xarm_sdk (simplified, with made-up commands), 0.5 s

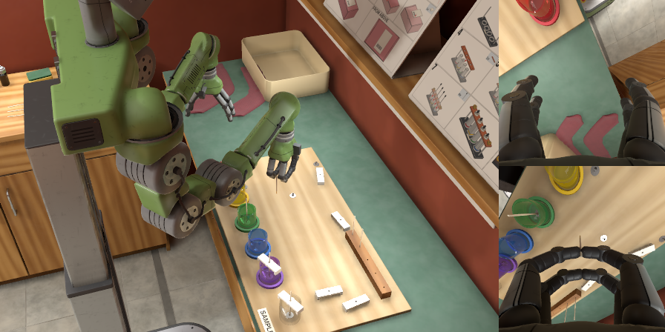R 474 110 146, 0 -1 -100, 70 71 0, 0, tips 19 -8 130, 18 6 130, -18 6 129, -18 -6 130. L 344 475 162, 0 0 -100, -87 50 0, 126, tips 18 74 147, 18 -74 146, -18 -74 147, -18 74 147. Base. Camera 13 -1109 1301, 21 73 -65, 96 -30 -2
right.set_servo_cartesian([474.5, 110.5, 145.6, -179.8, 0.2, 135.2])
right.set_gripper_position(0)
right.move_thumb(18.9, -7.7, 129.7)
right.move_index(18.4, 6.1, 130.2)
right.move_middle(-18.4, 5.7, 129.5)
right.move_ring(-18.4, -5.9, 129.6)
left.set_servo_cartesian([344.5, 474.8, 161.8, -179.9, 0.0, -120.1])
left.set_gripper_position(850)
left.move_thumb(18.1, 73.9, 146.6)
left.move_index(18.4, -74.3, 146.4)
left.move_middle(-18.4, -74.3, 146.6)
left.move_ring(-18.4, 74.3, 146.7)
base.move(0.0, 0.0, 0.0)

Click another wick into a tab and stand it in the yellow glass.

right.set_servo_cartesian([420.5, 209.7, 135.8, -180.0, -0.1, 135.2])
right.move_thumb(18.8, 0.3, 124.6)
right.move_index(18.4, -7.5, 121.8)
right.move_middle(-18.4, -7.2, 121.5)
right.move_ring(-18.4, 6.7, 121.4)
left.set_servo_cartesian([344.3, 474.7, 161.8, -180.0, 0.1, -120.1])
left.move_thumb(18.1, 74.0, 146.6)
left.move_index(18.4, -74.2, 146.4)
left.move_middle(-18.4, -73.8, 146.6)
left.move_ring(-18.4, 74.2, 146.8)
base.move(0.0, -0.1, 0.0)
